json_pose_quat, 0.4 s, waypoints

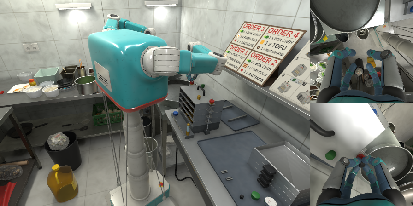R 474 -6 263, 2 0 -100, 33 94 0, 7, tips 0 -9 121, 10 0 123, 0 12 122, -11 0 121. L 359 324 321, 0 0 -100, 24 -97 0, 40, tips 0 26 123, 26 0 123, 0 -27 123, -27 0 123. Base. Camera -358 -780 746, 48 71 -52, 82 -57 -2
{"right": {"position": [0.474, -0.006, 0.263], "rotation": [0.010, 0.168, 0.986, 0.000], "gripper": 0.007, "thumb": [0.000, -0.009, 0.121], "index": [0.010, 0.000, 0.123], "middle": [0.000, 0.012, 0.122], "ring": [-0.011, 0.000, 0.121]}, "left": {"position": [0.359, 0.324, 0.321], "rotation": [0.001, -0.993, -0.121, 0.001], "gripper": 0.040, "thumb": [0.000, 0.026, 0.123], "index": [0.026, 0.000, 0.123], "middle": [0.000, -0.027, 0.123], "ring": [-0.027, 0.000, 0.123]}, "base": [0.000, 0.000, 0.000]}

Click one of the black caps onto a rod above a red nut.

{"right": {"position": [0.474, -0.004, 0.260], "rotation": [0.009, 0.168, 0.986, -0.001], "gripper": 0.000, "thumb": [0.000, 0.017, 0.101], "index": [-0.027, 0.000, 0.089], "middle": [0.000, -0.024, 0.090], "ring": [0.025, 0.000, 0.088]}, "left": {"thumb": [0.000, 0.027, 0.122], "index": [0.027, 0.000, 0.123]}}
